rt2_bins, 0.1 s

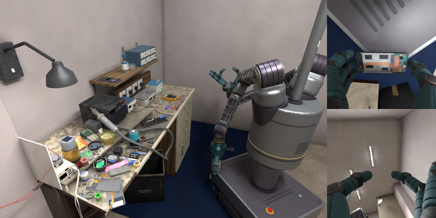R 686 -114 976, 13 16 98, 63 75 -21, 58, tips 0 -44 218, 37 159 211, 0 42 221, -37 165 206. L 299 220 298, 1 -1 -100, -76 65 -1, 177, tips 0 104 232, 37 -101 235, 0 -101 235, -37 -101 235. Camera -701 1115 1503, 81 -34 -47, -39 -92 -1

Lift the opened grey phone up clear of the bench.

0 128 128 128 128 128 128 181 128 128 128 128 128 128 128 128 128 128 128 128 128 128 128 128 128 128 38 128 124 128 128 131 128 128 131 128 128 132 128
